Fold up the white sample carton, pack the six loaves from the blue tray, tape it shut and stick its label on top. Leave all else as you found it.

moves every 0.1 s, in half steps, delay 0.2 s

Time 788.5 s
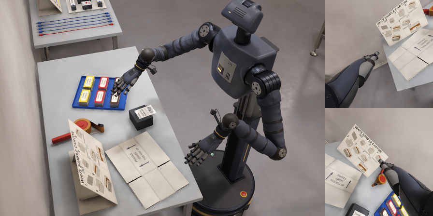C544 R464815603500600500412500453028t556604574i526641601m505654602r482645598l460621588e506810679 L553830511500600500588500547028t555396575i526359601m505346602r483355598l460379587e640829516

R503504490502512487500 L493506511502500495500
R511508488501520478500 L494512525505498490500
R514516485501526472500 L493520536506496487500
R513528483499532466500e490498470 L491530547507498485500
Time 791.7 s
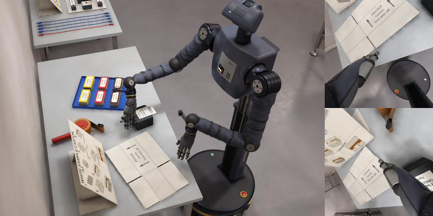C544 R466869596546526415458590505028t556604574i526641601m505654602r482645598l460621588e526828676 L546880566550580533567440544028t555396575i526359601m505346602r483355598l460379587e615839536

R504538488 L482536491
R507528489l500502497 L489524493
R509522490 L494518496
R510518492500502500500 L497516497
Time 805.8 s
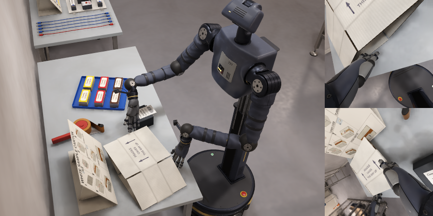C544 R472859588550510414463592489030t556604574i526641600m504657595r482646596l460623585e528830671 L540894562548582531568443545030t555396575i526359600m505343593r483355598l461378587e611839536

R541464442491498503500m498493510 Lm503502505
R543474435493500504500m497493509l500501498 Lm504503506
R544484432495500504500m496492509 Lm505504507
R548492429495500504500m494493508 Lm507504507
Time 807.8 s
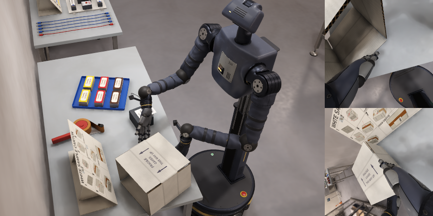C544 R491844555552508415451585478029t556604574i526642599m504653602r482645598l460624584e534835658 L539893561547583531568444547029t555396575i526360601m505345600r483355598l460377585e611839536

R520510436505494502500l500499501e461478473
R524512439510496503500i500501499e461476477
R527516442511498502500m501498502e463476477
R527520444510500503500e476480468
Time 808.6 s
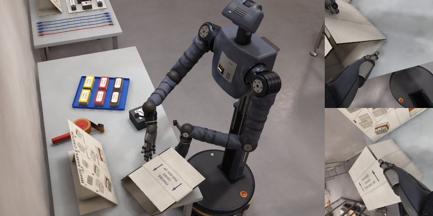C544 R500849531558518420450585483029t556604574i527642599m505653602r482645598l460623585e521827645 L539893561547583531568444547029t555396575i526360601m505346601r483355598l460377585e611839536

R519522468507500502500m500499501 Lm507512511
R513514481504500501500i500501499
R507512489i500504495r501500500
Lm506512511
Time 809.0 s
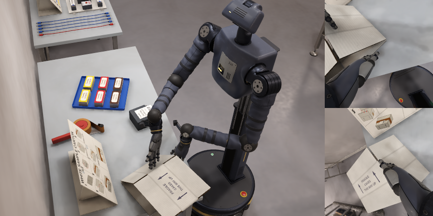C544 R506855521557525422448585490028t556604574i526640602m505654601r482645597l460623585e523826636 L539893561547583531569444547029t555396575i526360601m505346601r483355598l460377585e611839536

Rm498498503 Lm505511510
Ri501503496m498498503
R503508497r501499501 L508510504508502493500m504511510
R499506504493496498500 L510508505512498498500
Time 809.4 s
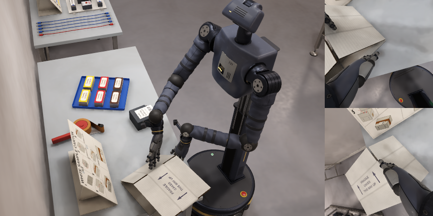C544 R506855520555529422446584493028t556604574i526640601m506654601r482645597l460623585e523826634 L539893561547583530569444546028t555396575i526360601m506347602r483355598l460377585e611839536

R494502513491498499500m498498503 L516504505516490505500m503511510
R488494525488498502500i500503496m498498502 L523498507522482514500m502509509
R483488537487500506500m498499501 L525488504523474524500m498501501
R481486544487500511500m499500500r499501500 L527480504523470530500m497494495
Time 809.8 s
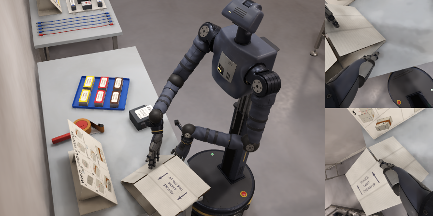C544 R506856521555528421445583491027t556604574i527641601m505652604r483644598l460623585e524827636 L540893562543583535569445546025t555396575i526360601m509353608r483355598l460377585e616839536

R479488545486502513500m500502497 L532478500522470533500m496492492
R481500544482502517500 L539472491520470533500m497493493
R483512544482504521500r500500499 L546466480520470533500m498495495
R485520543480504522500m501501499r500501498e521512561 L550462474520470533500
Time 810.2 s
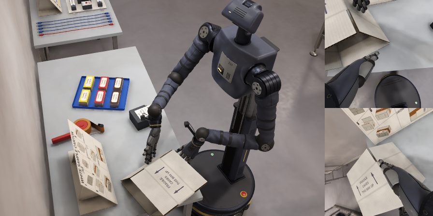C544 R502853529553525419439577484027t556604574i526641601m503652604r482646597l460623585e524829647 L545890563516582555571452552026t555396575i526360601m507351607r483355598l460377585e635838537

R487522542478504522500e520510559 L552462474520468533500
R489528537479506524500r500501498e523510549 L550462466520468533500
R489532531481508524500 L545466459520470533500
R491536524482508523500 L542468450520470533500
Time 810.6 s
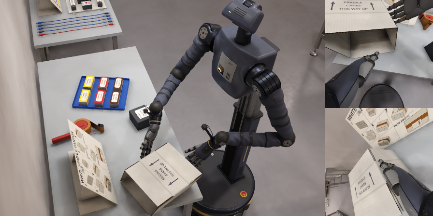C544 R498856538547521414427563476028t556604574i526641601m504653602r483644599l460623585e528832659 L554882559483574566568461562028t555396575i526360601m505346602r483355598l460377585e660830539

R493540522482508523500 L539472442520470533500
R497538516484508520500 L533474440520470535500
R496534514485508518500 L521480444520468535500
R499528509488506515500 L503486448520468533500
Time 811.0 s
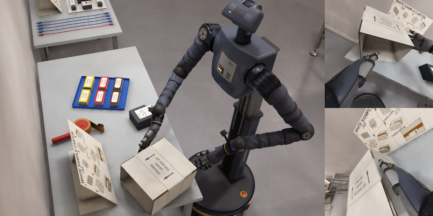C544 R496863544539516409415545472028t556604574i526641601m505653602r483642601l460623585e532834666 L562874549452556568563468571028t555396575i526360601m505346602r483355598l460377585e677816537

R499522504493504511500 L486492452520468533500
R501518502496504508500 L475494451520470533500
R502512499496504506500 L469498451519474530500
R504510499496502506500 L455500450512480521500
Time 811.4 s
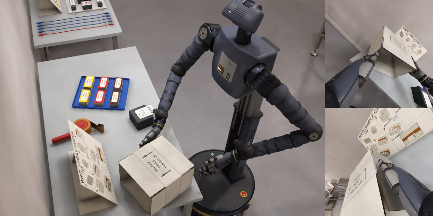C544 R496869546533513406410533473028t556604574i526641600m505653602r483642601l460623585e529831668 L562869537426531560553471580028t555396575i526360601m505346602r483355598l460377585e680809529

R502504499 L438504449506488513500
L428508449
R500502500 L422510446
L421510449
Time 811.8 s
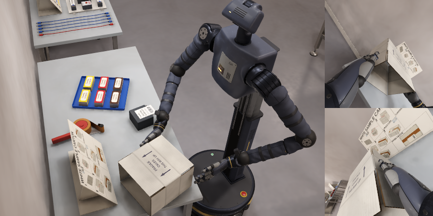C544 R496871546531512406408529474028t556604574i526641600m505653602r483642601l460623585e528831667 L554868527415513550546472584028t555396575i526360601m505346602r483355598l460377585e671816524

L423508454
L426506464
R502498499 L432506473
R505498496i500503496 L447504488
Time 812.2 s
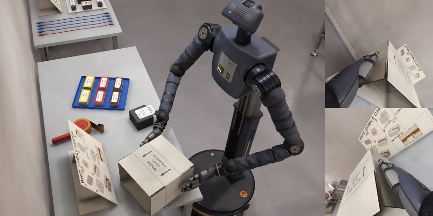C544 R496872546531512406408529474028t556604574i526641600m505653602r483642601l460623585e528831667 L536870515414511550545472584028t555396575i526360601m505346602r483355598l460377585e657822518

R506500494i501503495 L465502501500498500500
R508500493i501503495 L480502509
R508500493 L486500515
R509498490i500502496 L488500515i500498497r500499499
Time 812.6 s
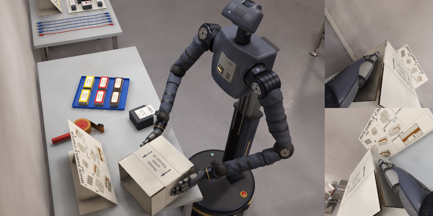C544 R496871545531512406408529474029t556604574i526642600m505653602r483643601l460623585e529832667 L524871512414511550545471585028t555396575i526359600m505346602r483355598l460377585e647826517

Ri500501497r499502497 L490500514i500498497r500500499
R509498490i500500498r499502497 L493500511m500502502r499500500
Ri500497501r499501497 Li500499498
Ri501499498r499501497 Li500500498m499503503r499503503
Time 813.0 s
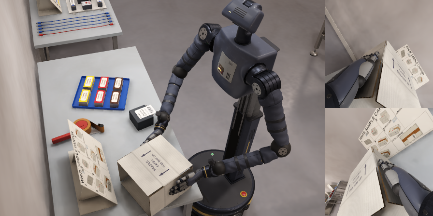C544 R497872545529512405407528475030t556604574i526644596m505654601r483644599l460623585e531833666 L522871513413512548544472585030t555396575i527357597m505345600r483353595l460377585e646829521

Rm499498502r499498500 Li500503502m499503504
Rt499499501i501500497m499497503r499500498 L497498510i500500498r500504504
R506490494i500500499m499497504r499502497 L495490510504504499500i500500497m499503504l500501501
R506478492501496496500t499499502r499503496 L494480508506504498500i501499495m500504504
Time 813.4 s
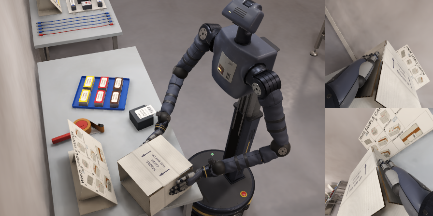C544 R497872544529512405407529475031t556604573i527645594m505655600r482645596l460623585e532833666 L522871514413512548543472586031t555396575i527356597m505345600r482353595l460377584e646830522

R507460489506496492500t499500502i500499503m500496505r500499502 L491464505508504493500i501500498
R505446490510496486500t500500501i500499504r501499502 L491448503513506487500i501501498m500505505r500503504
R501440491516498480500m500494507r501499503e566524465 L491438503518506483500i500500501e496514531
R499438490519500475500t501499501r501498503l500499501e523508467 L487436500520506478500m500505506r501504505
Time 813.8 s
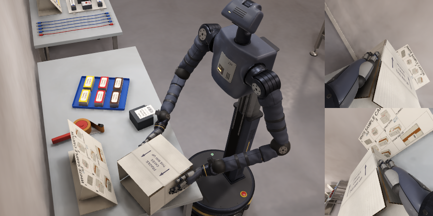C544 R497868544530513405408532475032t555604575i527645592m504656598r481647593l460624584e539836665 L521868513413514548542468585031t555396575i527356593m504345599r482354596l460378585e648831526

R496442489520500472500m501493507r501497504e487498475 L482440498523506475500i500501504m501505506
R494444487519500470500t501500500i499498503m501493508r501498503l500499501e461490479 L480442496523508475500m501505506
R494448487521500470500m501493508r501498503l500499501e445484481 L480446498524508473500i500501502m501506507r501505505
R498452488521500470500i499498503e437478481 L482448498524510473500i499501502r501505505
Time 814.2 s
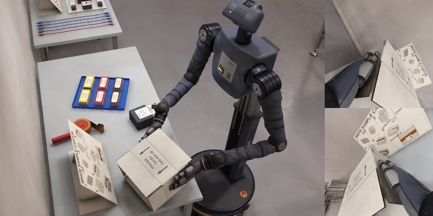C544 R496856543531521407415549483032t555604575i527645595m504655600r482646595l460623585e547839659 L520856512417521552536451579031t555396574i527355594m504345600r482354596l460378585e645834532

R501456489519502468500i499497504m501493508r501497504e432474481 L482454498524510473500i499502502m501506507
R501460489519502468500t501500499m501492508r501497504e432470481 L480462498524510473500i499502502m501506507r501504505
R499466492519502468500i499497504e433468478 L479468501524510473500i499502502r502505505
R497472492516502467500t500500499r501498503e444470473 L479472501524510473500i499502503m501507508
